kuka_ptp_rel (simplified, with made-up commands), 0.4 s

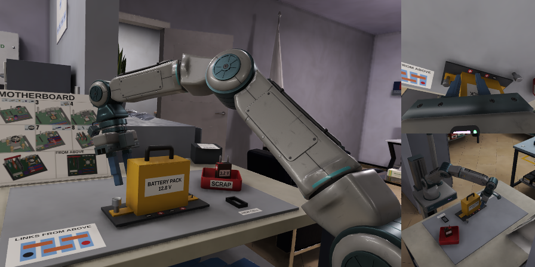R joints -4 47 34 63 -24 95 3, 595 186 79, -27 -16 -95, 51 -86 0, 34. Torso joints 572. Base. Camera -85 383 289, 85 -52 -12, -52 -85 6

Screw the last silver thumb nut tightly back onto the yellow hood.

PTP_REL {A1 5.13, A2 -1.52, A3 -2.98, A4 1.75, A5 5.12, A6 -1.77, A7 8.77}
